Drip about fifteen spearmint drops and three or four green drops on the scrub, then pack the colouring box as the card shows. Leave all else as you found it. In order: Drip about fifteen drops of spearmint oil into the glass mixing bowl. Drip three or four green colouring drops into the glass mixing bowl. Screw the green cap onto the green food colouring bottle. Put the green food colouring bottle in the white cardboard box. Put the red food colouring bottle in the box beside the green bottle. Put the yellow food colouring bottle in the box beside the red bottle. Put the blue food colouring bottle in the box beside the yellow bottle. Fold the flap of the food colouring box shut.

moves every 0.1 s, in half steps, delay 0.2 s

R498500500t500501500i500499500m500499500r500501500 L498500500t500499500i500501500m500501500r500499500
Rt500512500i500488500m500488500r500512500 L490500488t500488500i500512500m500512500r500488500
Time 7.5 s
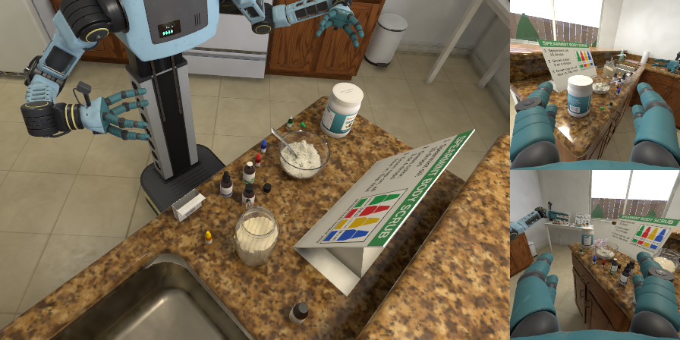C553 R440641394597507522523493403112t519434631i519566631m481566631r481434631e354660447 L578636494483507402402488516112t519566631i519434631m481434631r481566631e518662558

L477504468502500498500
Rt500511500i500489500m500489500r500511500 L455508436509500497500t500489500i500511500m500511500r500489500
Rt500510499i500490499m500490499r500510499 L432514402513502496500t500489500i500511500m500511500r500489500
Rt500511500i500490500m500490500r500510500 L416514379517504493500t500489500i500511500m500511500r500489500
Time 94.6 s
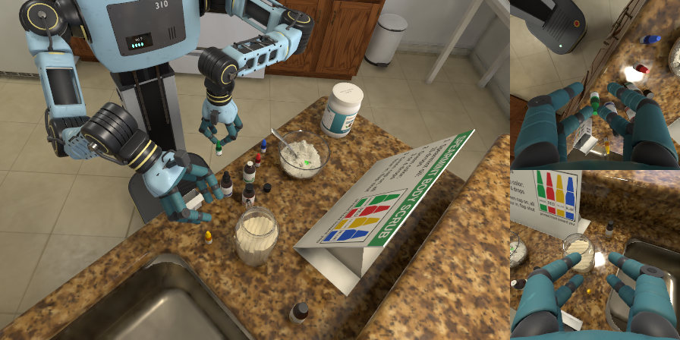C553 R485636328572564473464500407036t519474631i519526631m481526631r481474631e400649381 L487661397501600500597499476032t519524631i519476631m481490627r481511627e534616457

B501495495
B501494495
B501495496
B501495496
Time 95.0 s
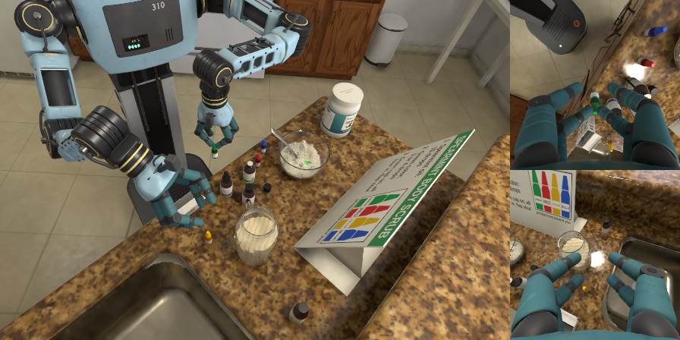C553 R481636325571564472463500407036t519474631i519526631m481526631r481474631e396649380 L484661394501600500597499475032t519524631i519476631m481490627r481511627e531616453

B501495495
B501495496
B501495496
B501496496
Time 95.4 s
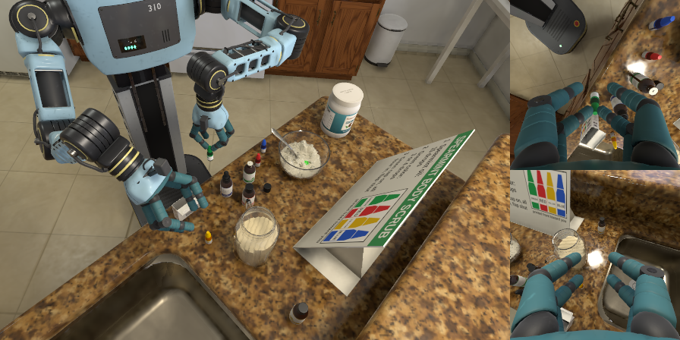C553 R477636323571564471462500408036t519474631i519526631m481526631r481474631e393649379 L482661392501600500596499474032t519524631i519476631m481490627r481511627e530616451

B501496496
B501496497
B501497498
B501498498
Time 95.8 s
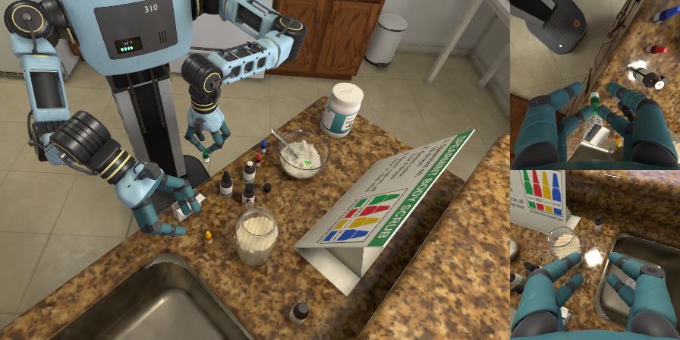C553 R474636321570564470461500408036t519474631i519526631m481526631r481474631e390649377 L479661390501600500596499472032t519524631i519476631m481490627r481511627e527616447

B501498498
hold
B500499499
hold
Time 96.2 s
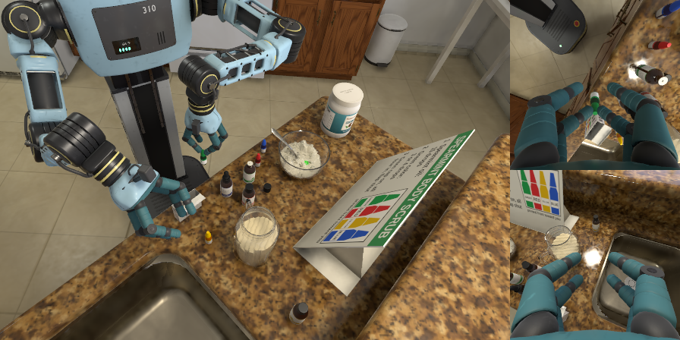C553 R472636319570564470460500408036t519474631i519526631m481526631r481474631e389649377 L478661389501600500596499472032t519524631i519476631m481490627r481511627e527616446

hold
hold
hold
L497496481498490500500
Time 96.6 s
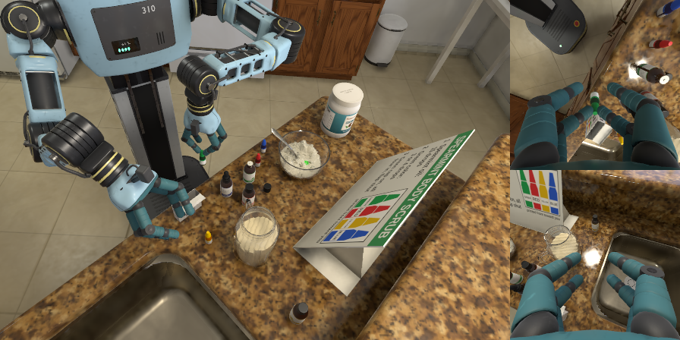C553 R472636319570564469460500408036t519474631i519526631m481526631r481474631e389649377 L477661388501600500596499472032t519524631i519476631m481490627r481511627e527616446

L494490459496478499500
L488484425494456499500
L479480402494440499500
L474484399496430499500
L472492410500430500500
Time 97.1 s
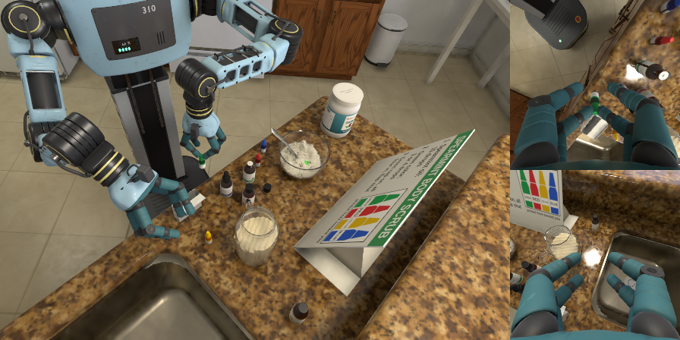C553 R472636319570564469460500408036t519474631i519526631m481526631r481474631e389649377 L477660383501600499598499482032t519524631i519476631m481490627r481511627e524616443

L475504437502444502500
L482512461502460502500
L489512482500476500500
hold
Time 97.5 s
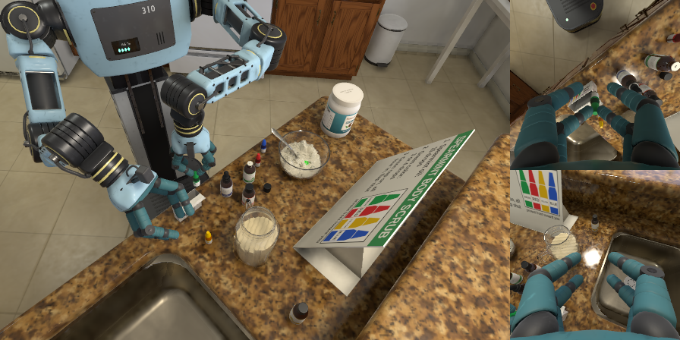C553 R472636319570564469460500408036t519474631i519526631m481526631r481474631e389649377 L473659368501600500598499518032t519524631i519476631m481490627r481511627e512614433

L498502500
hold
hold
hold
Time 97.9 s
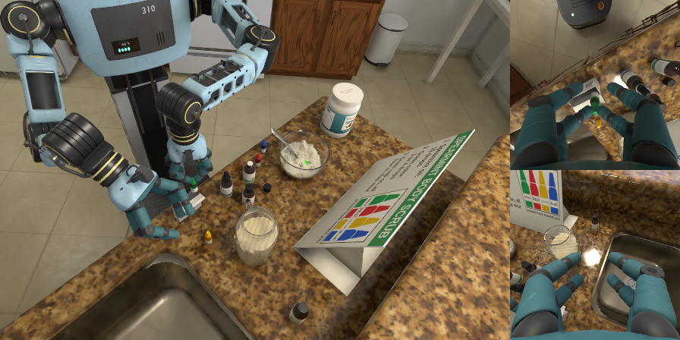C553 R472636319570564469460500408036t519474631i519526631m481526631r481474631e389649377 L471660365501600500596499528032t519524631i519476631m481490627r481511627e509614431

L498506500
L496514499500500498500
L496522499
L496526501
L499536504
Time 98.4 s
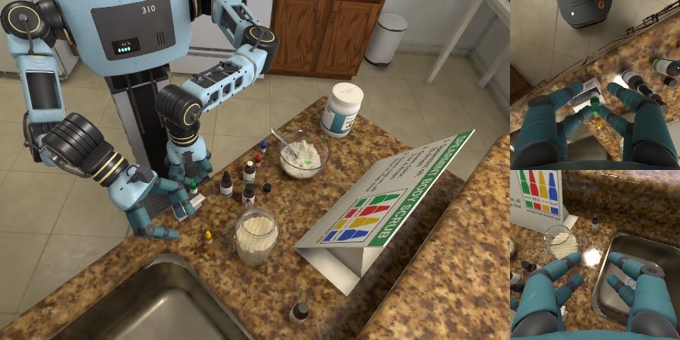C553 R472636319570564469460500408036t519474631i519526631m481526631r481474631e389649377 L471662365502600500596498528032t519524631i519476631m481490627r481511627e508615431

L503544505
L503546505
L503540505
L501526504
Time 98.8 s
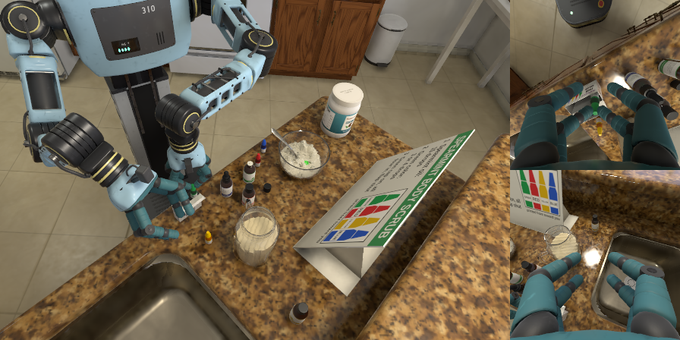C553 R472636319570564469460500408036t519474631i519526631m481526631r481474631e389649377 L471669365502600500596498528032t519524631i519476631m481490627r481511627e508618431

hold
hold
hold
hold
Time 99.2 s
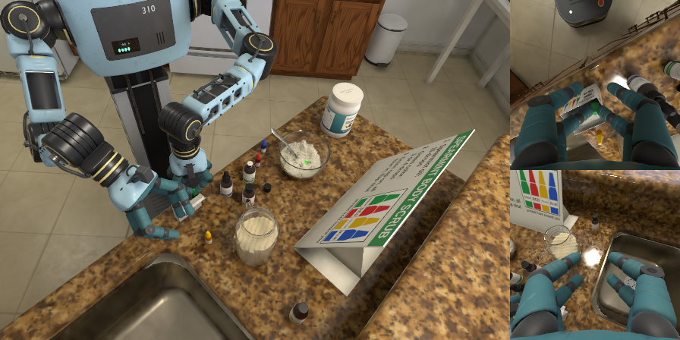C553 R472636319570564469460500408036t519474631i519526631m481526631r481474631e389649377 L471672365502600500596498528032t519524631i519476631m481490627r481511627e508620432

Rt500505500i500496500m500496500r500504500 Lm500508497r500493497
Lm500503499r500498499
Rt500505500i500496500 Lt500501500i500499500m500499500r500501500
Rt500501500i500499500m500500501r500500501 L500496502t500504500i500496500m500497500r500503500
Rt500505498i500492498m500492498r500508498 L502478502498496500500t500503500i500497500m500496500r500503500e502482498
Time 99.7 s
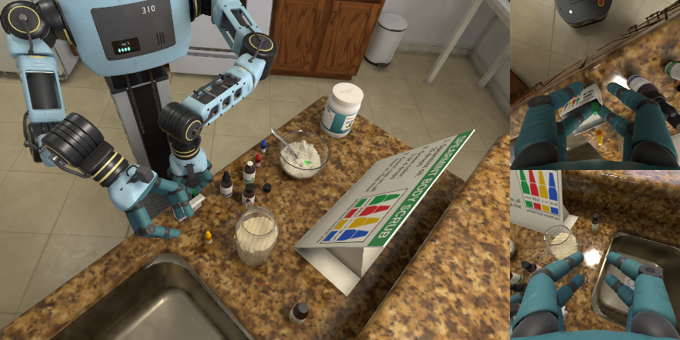C553 R472636319570564469460500408028t519478631i519523631m481522630r481478631e389649377 L471672365502600500596498528032t519524631i519476631m481490628r481512628e508620432

Rt500501500i500498500m500498500r500502500 L504458503496486501500i500499500e508478501
Rt500507498i500490497m500490497r500510497 L514440502487462504500m500492501r500508501e524478512
Rt500498501i500502501m500502501r500499501 L522432503479434507500m500490502r500510502e539482522
Rt500498501i500502501m500502501 L532436501474412512500t500499500m500490503r500510503e550486532
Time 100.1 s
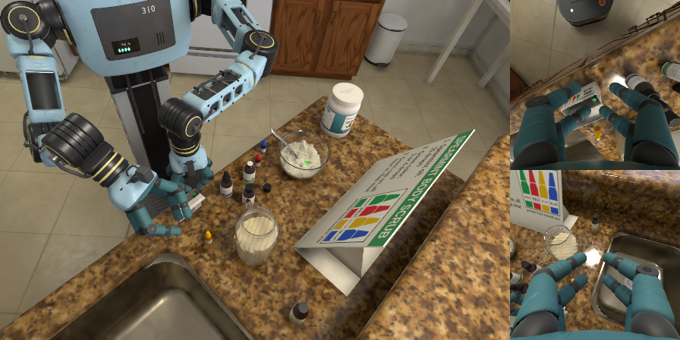C553 R472636319570564470460500408021t519482630i519518630m481518630r481482630e389649377 L472667365502600498594499535037t519527631i519474631m481485628r481515628e510617432

L536442500471398518500i500499500m500492502r500507502
L539450496468392523500m500495502r500505502
L541456494467390529500m500497501
L543464495468392535500
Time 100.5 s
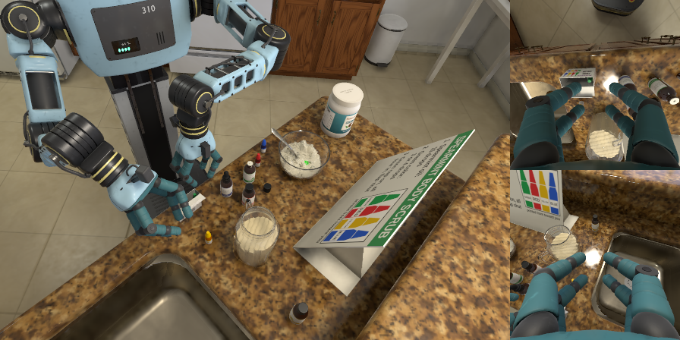C553 R472636319570564470460500408024t519480631i519520631m481520631r481481631e389649377 L477658364499598482564514575037t519526631i519473631m481475630r481525630e518616438

L548470493469392540500r500501500
L554474494470394546500m500499500
R499500508 L556480493470396550500
R498504528 L559484495471400554500e541534563
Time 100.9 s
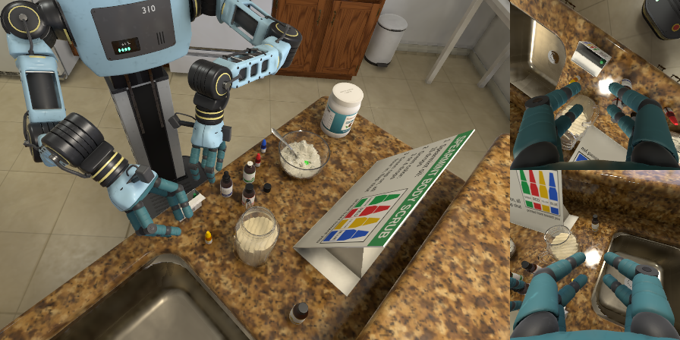C553 R472636319570564470460500408024t519480631i519520631m481520631r481480631e389649377 L483653362496594466515534593037t519526631i519473631m481474631r481526631e524618444

R495512558 L563488496471402558500e538536567
R493522598498498498500 L569490499472404564500e535538570
R491532634 L573490499471406568500e531540574
R493538657499498496500 L579492502472412573500
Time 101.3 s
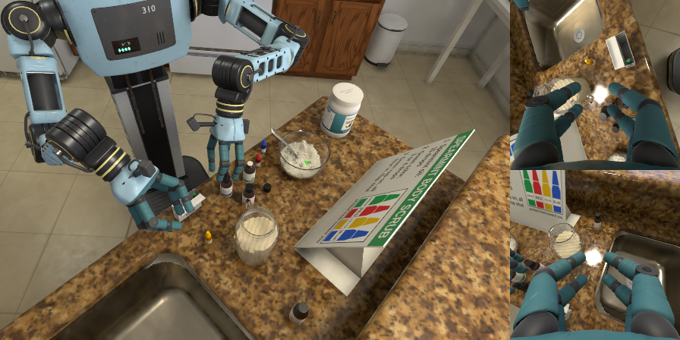C553 R471638326570564469460500408024t519480631i519520631m481520631r481480631e387653379 L494650361493584446447543573037t519526631i519473631m481473631r481527631e532625456

R499542670499496496500 L584494505474416573500
R511546672499496496500 L584496507477428569500
R523550672499494494500 L578500506480440560500
R538552668499494494500 L564500506485456546500
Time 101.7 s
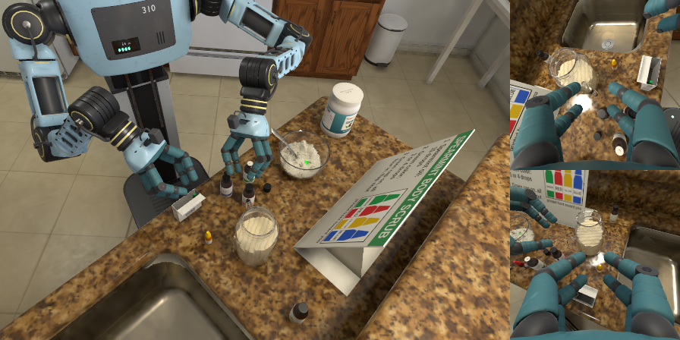C553 R471644348572562469461499408024t519480631i519520631m481520631r481480631e383662387 L505649360491573432411524538037t519526631i519473631m481473631r481527631e535630465

R551554664499494494500 L550502504489470531500
R566556656499494494500 L530500503493484517500
R582556647499494494500e528524563
R601558629501494494500e544514556
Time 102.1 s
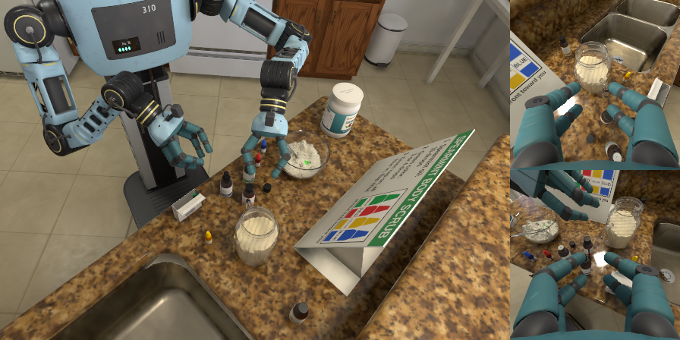C553 R478652374574560470463499407024t519480631i519520631m481520631r481480631e381671400 L516649361491565424401502514037t519526631i519473631m481473631r481527631e537634474

R614558611501496494500e559504548
R618556588499496494500
R609550564 L498498502500500500500
R587542538
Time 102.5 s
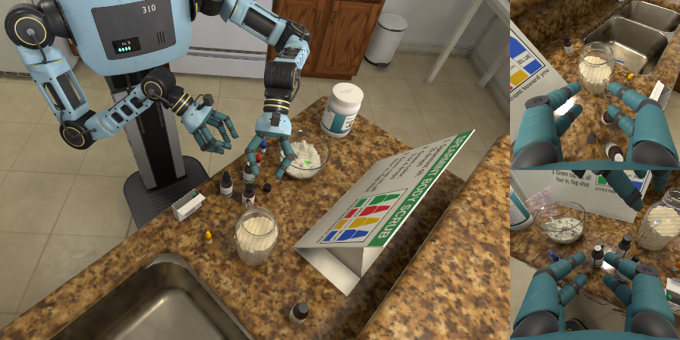C553 R494662394576558471465500406024t519480631i519520631m481520631r481480631e388674410 L517649361491564424401500512037t519526631i519473631m481473631r481527631e537634475

R562534516 L496498501
R534522503
hold
hold
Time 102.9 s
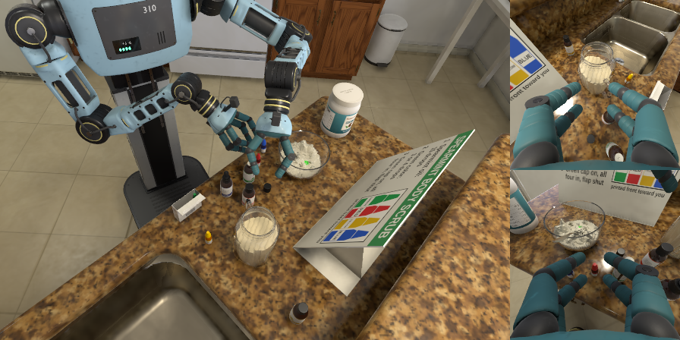C553 R508668400577556471466500406024t519480631i519520631m481520631r481480631e397673415 L517649361491564424401500512037t519526631i519473631m481473631r481527631e537634475

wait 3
R498498500
R498498498 L496498499
L494498499
hold
